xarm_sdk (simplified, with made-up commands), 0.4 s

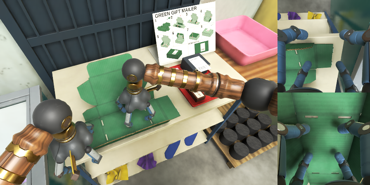R 718 -47 854, 0 0 -100, -59 81 0, 93, tips 0 -57 179, 56 0 179, 0 56 179, -57 0 179. L 653 232 915, 7 4 -100, -58 82 -1, 103, tips 0 62 179, 61 0 179, 0 -61 178, -62 0 178. Base. Camera 362 152 1530, 53 -32 -78, -53 -85 0
right.set_servo_cartesian([718.2, -46.9, 853.8, 179.9, 0.0, -143.8])
right.set_gripper_position(406)
right.move_thumb(0.0, -56.5, 179.0)
right.move_index(56.4, 0.0, 178.9)
right.move_middle(0.2, 56.3, 178.8)
right.move_ring(-56.9, 0.0, 179.0)
left.set_servo_cartesian([652.8, 232.0, 914.7, -179.7, 4.8, -144.6])
left.set_gripper_position(450)
left.move_thumb(0.0, 61.8, 178.5)
left.move_index(61.4, -0.2, 178.7)
left.move_middle(0.2, -61.1, 178.4)
left.move_ring(-62.0, -0.3, 178.4)
base.move(0.0, 0.0, 0.0)

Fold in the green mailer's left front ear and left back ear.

right.set_servo_cartesian([714.1, -45.1, 853.2, 179.8, -0.1, -143.8])
right.set_gripper_position(405)
right.move_thumb(0.0, -56.4, 179.4)
right.move_index(56.4, 0.0, 178.8)
right.move_middle(0.2, 56.5, 178.7)
right.move_ring(-57.0, -0.5, 179.1)
left.set_servo_cartesian([664.5, 239.5, 867.2, -179.9, -0.4, -123.9])
left.move_thumb(0.0, 61.9, 178.5)
left.move_index(61.6, -0.2, 178.7)
left.move_middle(0.3, -61.3, 178.3)
left.move_ring(-62.2, -0.3, 178.4)
base.move(0.1, -0.1, 0.0)
